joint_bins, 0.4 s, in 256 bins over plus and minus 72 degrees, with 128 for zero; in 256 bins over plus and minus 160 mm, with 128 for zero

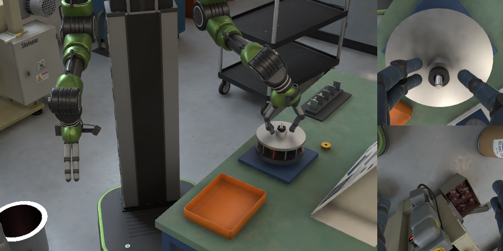R joints 10 -7 92 -3 -109 -5, 398 -282 73, 27 -5 -96, 96 -9 27, 126, tips 0 -75 146, 12 74 147, -12 74 147. L joints 13 -10 102 -37 -76 -111, 402 362 126, 0 0 -100, 20 98 0, 45, tips 0 32 145, 12 -30 147, -12 -31 146. Torso joints 810. Base. Camera 1739 -213 1084, -82 17 -55, 21 98 0

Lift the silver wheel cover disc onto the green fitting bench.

128 128 128 128 128 128 255 128 128 128 128 128 128 128 128 128 128 128 128 128 128 128 52 128 119 126 128 135 127 128 135 127 128 128 128 128
